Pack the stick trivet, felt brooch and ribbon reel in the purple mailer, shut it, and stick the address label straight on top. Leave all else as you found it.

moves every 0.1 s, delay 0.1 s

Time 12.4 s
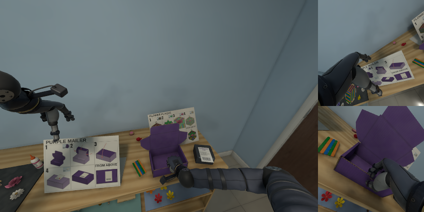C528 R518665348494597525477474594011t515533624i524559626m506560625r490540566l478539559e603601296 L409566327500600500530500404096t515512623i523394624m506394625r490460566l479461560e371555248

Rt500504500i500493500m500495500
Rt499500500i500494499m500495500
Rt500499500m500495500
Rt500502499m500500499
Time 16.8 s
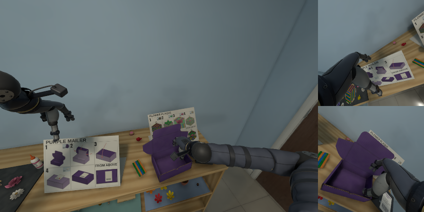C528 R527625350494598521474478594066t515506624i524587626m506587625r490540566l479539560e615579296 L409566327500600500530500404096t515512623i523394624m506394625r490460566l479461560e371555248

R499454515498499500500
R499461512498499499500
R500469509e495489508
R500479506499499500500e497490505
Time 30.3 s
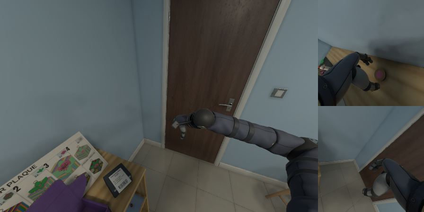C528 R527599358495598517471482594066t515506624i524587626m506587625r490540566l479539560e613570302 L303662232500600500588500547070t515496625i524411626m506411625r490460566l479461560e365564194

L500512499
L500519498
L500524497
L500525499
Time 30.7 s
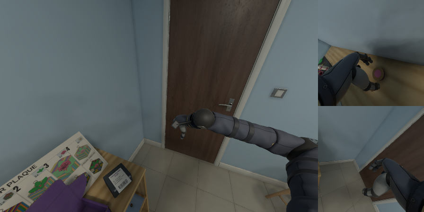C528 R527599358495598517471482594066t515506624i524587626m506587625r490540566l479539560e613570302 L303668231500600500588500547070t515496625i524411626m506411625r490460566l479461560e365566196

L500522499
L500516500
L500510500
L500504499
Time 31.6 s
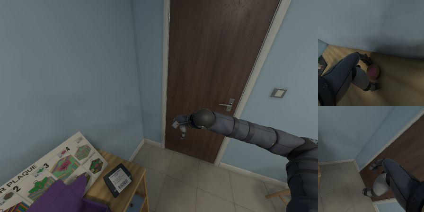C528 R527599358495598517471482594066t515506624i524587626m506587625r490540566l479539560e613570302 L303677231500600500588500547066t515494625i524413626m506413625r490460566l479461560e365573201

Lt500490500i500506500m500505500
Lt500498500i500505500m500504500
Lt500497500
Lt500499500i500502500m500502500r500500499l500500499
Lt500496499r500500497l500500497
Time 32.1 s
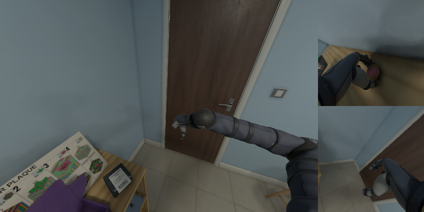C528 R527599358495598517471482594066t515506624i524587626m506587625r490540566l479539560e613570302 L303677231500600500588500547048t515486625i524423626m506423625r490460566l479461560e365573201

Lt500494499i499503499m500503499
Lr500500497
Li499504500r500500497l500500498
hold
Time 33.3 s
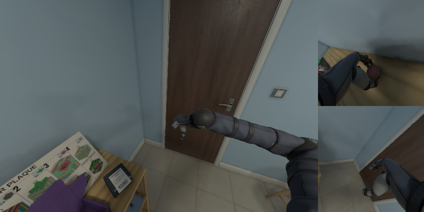C528 R527599358495598517471482594066t515506624i524587626m506587625r490540566l479539560e613570301 L303667231500600500590500544047t515485624i523423626m506424625r490459560l478459555e365567196

L500453500501509501500
L500449500500511501500
L500447500501513501500e512475469
L501446500501514501500
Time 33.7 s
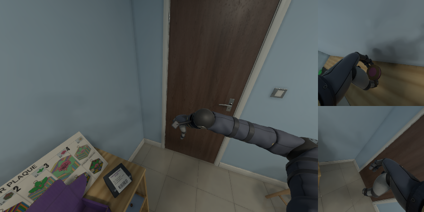C528 R527599358495598517471482594066t515506624i524587626m506587625r490540566l479539560e613570302 L303647231498600500595502531047t515485624i523423626m506424625r490459560l478459555e367556186

L501446500501514501500
L500445499501514501500
L501446500501514501500
L505451504501514501500
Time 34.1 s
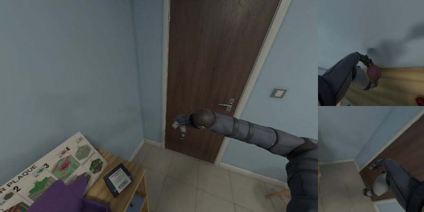C528 R527599358495598517471482594066t515506624i524587626m506587625r490540566l479539560e613570302 L303623231496600503599504510047t515485624i523423626m506424625r490459560l478459555e374546173

L510457509501514501500
L516466514500514501500
L522475520500514501500
L529484526501514501500
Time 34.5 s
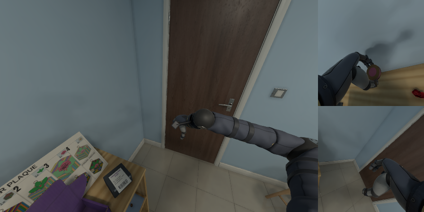C528 R527599358495598517471482594066t515506624i524587626m506587625r490540566l479539560e613570302 L308606236495600504599506489047t515485624i523423626m506424625r490459560l478459555e380541166

L535491531501514501500e502502496
L539495534501514501500
L541498536501514501500
L541499537501514501500
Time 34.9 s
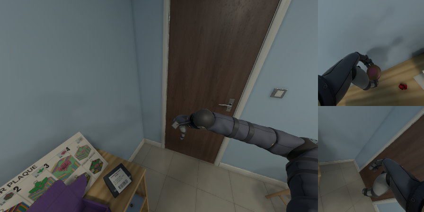C528 R527599358495598517471482594066t515506624i524587626m506587625r490540566l479539560e613570302 L323602249494600506595508468047t515485624i523423626m506424625r490459560l478459555e381541165

L541499537501514501500
L541499536501514501500
L541499536501514501500
L541498536501514501500
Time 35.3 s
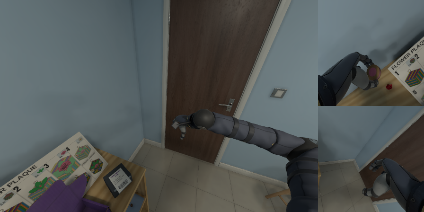C528 R527600358495598517471482594066t515506624i524587626m506587625r490540566l479539560e613570301 L341602265493599509586510450047t515485624i523423626m506424625r490459560l478459555e378543168

L541498537501514501500
L541499537501514501500
L541499536500514501500
L541499536500514501500
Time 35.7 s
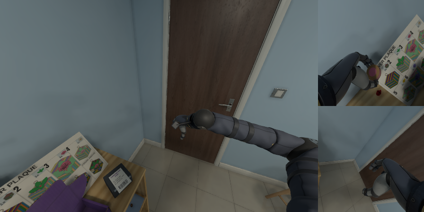C528 R527600358495598517471482594066t515506624i524587626m506587625r490540566l479539560e613570301 L359601281493599511573513433047t515485624i523423626m506424625r490459560l478459555e371548177

L542499537501514501500
L541498537501514502500
L541498536501514501500
L541498536501514501500
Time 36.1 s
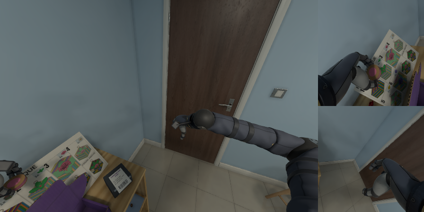C528 R527599358495598517471482594066t515506624i524587626m506587625r490540566l479539560e613570301 L377600297493599513557514419047t515485624i523423626m506424625r490459560l478459555e365559193

L541498536501514501500
L539499534501514501500e500519546
L535499531501512501500e502514541
L528498525501510501500e503510533
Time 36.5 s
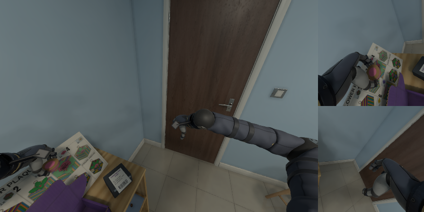C528 R527599358495598517471482594066t515506624i524587626m506587625r490540566l479539560e613570301 L394600312495599515539516409047t515485624i523423626m506424625r490459560l478459555e363569213

L522499519501508501500
L515499512501505501500
L509499507501503500500
L504500503
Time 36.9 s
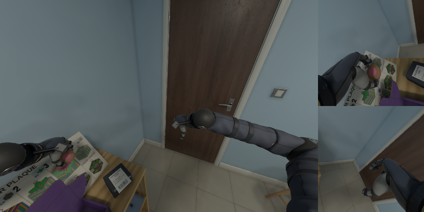C528 R527599358495598517471482594066t515506624i524587626m506587625r490540566l479539560e613570301 L403599320495598517529517406047t515485624i523423626m506424625r490459560l478459555e365573225

hold
hold
hold
B500500503
B500500508
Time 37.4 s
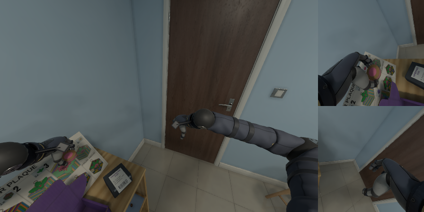C528 R527599358495598517471482594066t515506624i524587626m506587625r490540566l479539560e613570301 L403599321495598517529518406047t515485624i523423626m506424625r490459560l478459555e365573226

B500500514
B500500519
B500500524
R499500500 L499500499 B500500530
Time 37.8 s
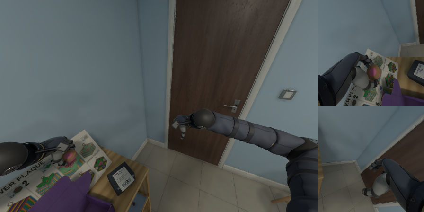C528 R527599358495598517471482594066t515506624i524587626m506587625r490540566l479539560e614570300 L403599321495598517529518406047t515485624i523423626m506424625r490459560l478459555e365573227

R499500500 B500500535
L499500499 B500500540
B500500545
B500500550
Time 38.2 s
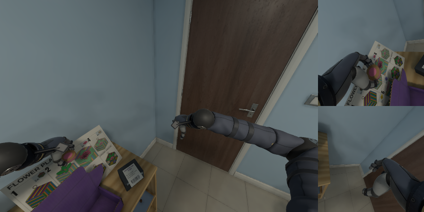C528 R527599358495598517471482594066t515506624i524587626m506587625r490540566l479539560e614570300 L403599320495598517529518406047t515485624i523423626m506424625r490459560l478459555e365573228

R499499500 B500500554
B500500558
B500500562
B500500566
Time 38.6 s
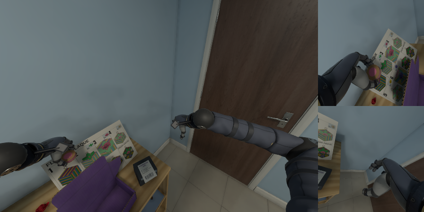C528 R527599358495598517471482594066t515506624i524587626m506587625r490540566l479539560e615570299 L403599320495598517529518406047t515485624i523423626m506424625r490459560l478459555e365573228

R499500499 L499499499 B500500569
B500500572
B500500575
B500500578
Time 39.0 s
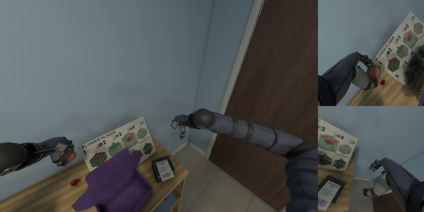C528 R526599358495598517471482594066t515506624i524587626m506587625r490540566l479539560e615570299 L403599320495598517529518406047t515485624i523423626m506424625r490459560l478459555e365573229

B500500581
B500500583
B500500584
L500500499 B500500585
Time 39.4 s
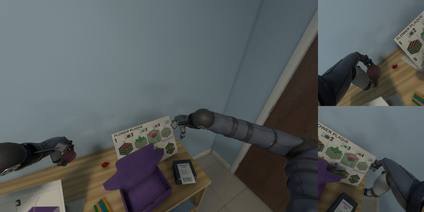C528 R526599358495598517471482594066t515506624i524587626m506587625r490540566l479539560e615570298 L403599320495598517529518406047t515485624i523423626m506424625r490459560l478459555e365573229

B500500586
L500500499500499501500 B500500587
B500500587
B500500587
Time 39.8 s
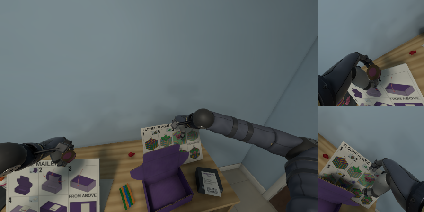C528 R526599358495598517471482594066t515506624i524587626m506587625r490540566l479539560e615570298 L403599320494598517530518406047t515485624i523423626m506424625r490459560l478459555e365573229

B500500586
B500500585
B500500584
B500500583
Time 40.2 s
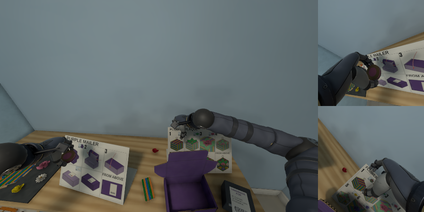C528 R526599358495598517471482594066t515506624i524587626m506587625r490540566l479539560e615570298 L403599320494598517530518406047t515485624i523423626m506424625r490459560l478459555e365573229

B500500581
B500500579
B500500576
B500500573
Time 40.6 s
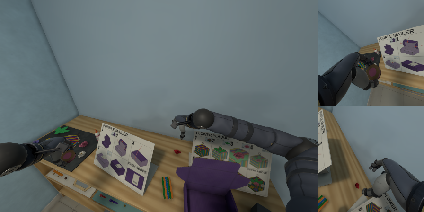C528 R526599358495598517471482594066t515506624i524587626m506587625r490540566l479539560e615570299 L403599320494598517530518406047t515485624i523423626m506424625r490459560l478459555e365573229

B500500569
L501500500 B500500566
B500500562
B500500558
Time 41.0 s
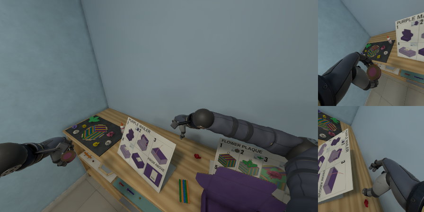C528 R526599358495598517471482594066t515506624i524587626m506587625r490540566l479539560e615570299 L403599320494598517530518406047t515485624i523423626m506424625r490459560l478459555e365573228

R501500500 B500500553
B500500549
L501499500 B500500545
L501499501 B500500540
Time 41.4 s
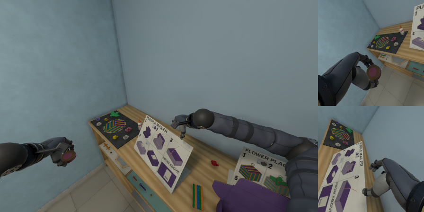C528 R527599358495598517471482594066t515506624i524587626m506587625r490540566l479539560e614570300 L403599320494598517530518406047t515485624i523423626m506424625r490459560l478459555e365573228

B500500535
R501500500 B500500529
B500500524
L501500500500501500500 B500500519
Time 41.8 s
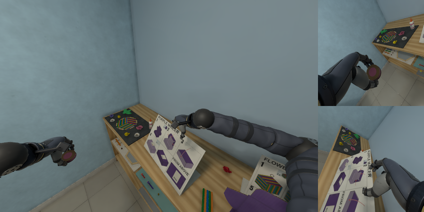C528 R527599358495598517471482594066t515506624i524587626m506587625r490540566l479539560e614570301 L403599320494598517530518406047t515485624i523423626m506424625r490459560l478459555e365573227

B500500514
R501500499 L501500500 B500500508
hold
R501500500
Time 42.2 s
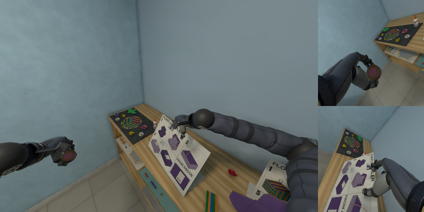C528 R527599358495598517471482594066t515506624i524587626m506587625r490540566l479539560e613570302 L403599320495598517529518406047t515485624i523423626m506424625r490459560l478459555e365573226

hold
hold
hold
R504500499500501500500t500504500i500496500m500496500
R511500498500503500500t500506500i499498500m500497500r500500499
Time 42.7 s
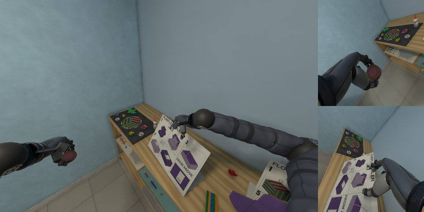C528 R527599358495598517471482594066t515506624i524587626m506587625r490540566l479539560e613570301 L403599320495598517529518406047t515485624i523423626m506424625r490459560l478459555e365573226

R521501497499505500500t500503500i500498500m500497500r499500500
R531501497499507500500t500505500i500498500m500497500
R542501495499510501500t500499500m500499500
R549501494498512501500t500499500i500499500
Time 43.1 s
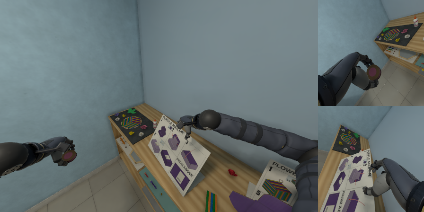C528 R536600357496599516477483596058t515511624i524584626m506584626r490540566l479539560e618568296 L403599320495598517529518406047t515485624i523423626m506424625r490459560l478459555e365573226

R553502493498513501500
R554502493498514501500
R555502493498514500500
R555501494498514500500
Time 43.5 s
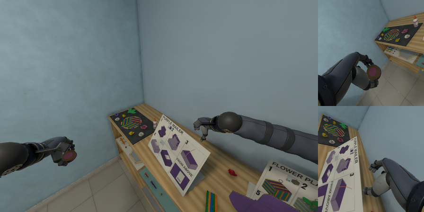C528 R558601355497599515497485599058t515510624i524583626m506583626r490540566l479539560e628561279 L403599320495598517529518406047t515485624i523423626m506424625r490459560l478459555e365573226

R554502494497514500500
R554502494498513501500
R555502494498513501500e506486465
R555502494498514500500
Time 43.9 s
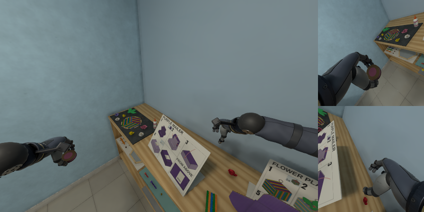C528 R582601352499599512517489598058t515510624i524583626m506583626r490540566l479539560e633552262 L403599320495598517529518406047t515485624i523423626m506424625r490459560l478459555e365573226

R554502494498514500500
R552504494498514500500
R546510495498514500500
R538518496498514500500
